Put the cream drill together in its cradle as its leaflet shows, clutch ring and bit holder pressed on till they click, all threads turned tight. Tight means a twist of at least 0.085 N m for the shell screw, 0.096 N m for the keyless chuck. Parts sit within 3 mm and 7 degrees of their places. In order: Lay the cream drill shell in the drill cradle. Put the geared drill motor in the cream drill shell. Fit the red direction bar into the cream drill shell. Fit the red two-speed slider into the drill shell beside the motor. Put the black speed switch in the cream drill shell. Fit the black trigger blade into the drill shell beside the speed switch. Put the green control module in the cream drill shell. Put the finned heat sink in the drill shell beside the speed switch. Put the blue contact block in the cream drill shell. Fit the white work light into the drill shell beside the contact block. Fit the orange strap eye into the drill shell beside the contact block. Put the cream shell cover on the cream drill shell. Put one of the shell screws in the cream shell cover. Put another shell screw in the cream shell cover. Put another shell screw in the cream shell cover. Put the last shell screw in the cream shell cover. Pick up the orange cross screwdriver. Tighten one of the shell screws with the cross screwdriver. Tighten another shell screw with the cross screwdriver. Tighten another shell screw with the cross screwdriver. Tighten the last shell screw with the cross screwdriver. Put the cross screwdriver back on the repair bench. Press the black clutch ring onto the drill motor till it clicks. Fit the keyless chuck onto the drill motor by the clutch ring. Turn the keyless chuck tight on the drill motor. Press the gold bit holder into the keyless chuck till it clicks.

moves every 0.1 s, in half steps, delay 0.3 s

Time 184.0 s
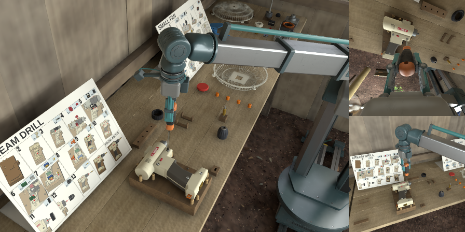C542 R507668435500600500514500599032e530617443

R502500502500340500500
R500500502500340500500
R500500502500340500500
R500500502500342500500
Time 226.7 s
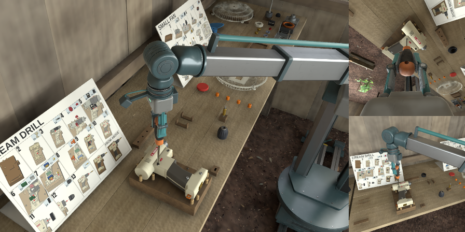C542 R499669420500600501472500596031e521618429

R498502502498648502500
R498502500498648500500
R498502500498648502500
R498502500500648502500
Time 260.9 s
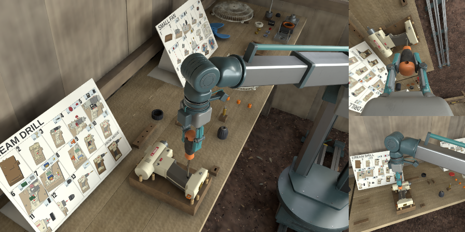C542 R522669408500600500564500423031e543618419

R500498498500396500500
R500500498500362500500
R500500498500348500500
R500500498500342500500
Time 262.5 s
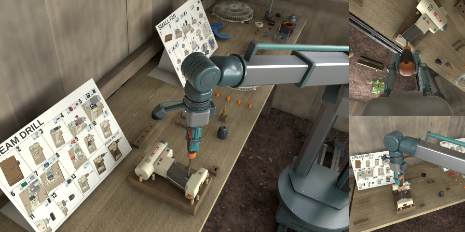C542 R522668407500600500467500594031e543617418

R500500502500340500500
R500500502500340500500
R500500502500340500500
R500500502500340500500
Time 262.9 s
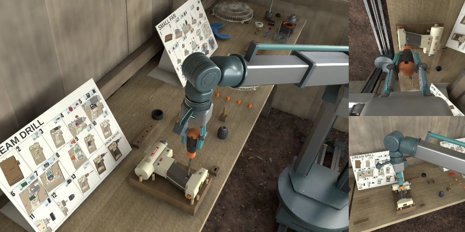C542 R522668407500600500406500534031e544617418

R500500502500348500500
R500504502500390500500
R500508500500438500500
R500508500
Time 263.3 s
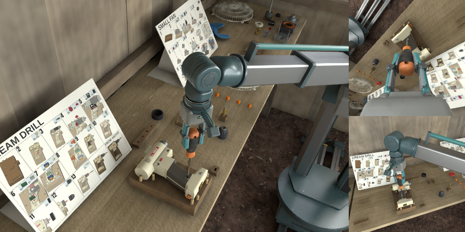C542 R522668407500600500409500459031e544617418

R500506500500500500500
R500504500500544500500
R500504500500590500500
R500504500500626500500
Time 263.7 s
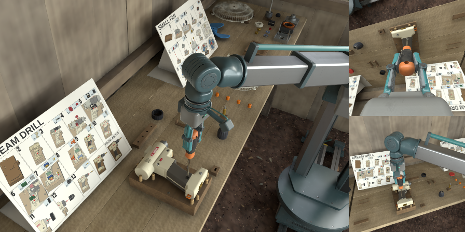C542 R522669407500600500438500421031e544618419

R500502498500642500500
R500502498500648500500
R500502498500648500500
R500502498500648500500
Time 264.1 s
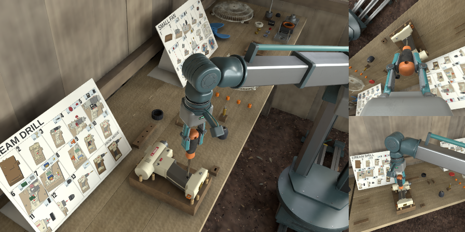C542 R522669408500600500410500457031e544618419

R500502498500648500500
R498502498500648500500
R498502500500648500500
R498502500500648500500
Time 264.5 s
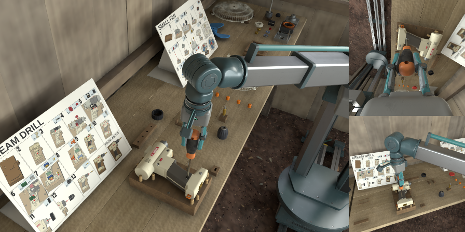C542 R522669407500600500407500537031e544618418

R498502500500648500500
R498502500500648500500
R498502500500648500500
R498502500500648500500
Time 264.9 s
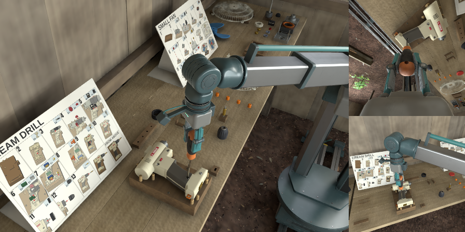C542 R522669407500600500454500589031e544618418

R498502500500648500500
R498502502500648500500
R500502502500648500500
R500502502500648500500
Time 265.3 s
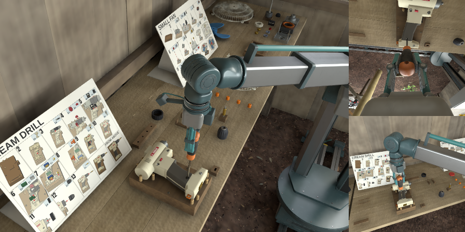C542 R522669407500600500533500594031e543618418

R500502502500648500500
R500502502500648500500
R500502502500640500500
R500502500500602500500
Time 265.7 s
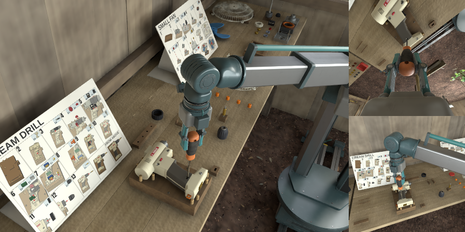C542 R522669407500600500595500531031e543618418

R500502500500560500500
hold
hold
hold
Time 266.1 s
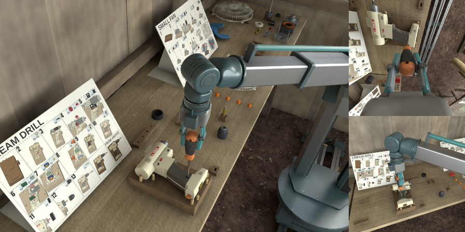C542 R522669407500600500594500467031e543618419

hold
R498502500500494500500
R498502500500484500500
R498496500500480500500
R500490500500474500500
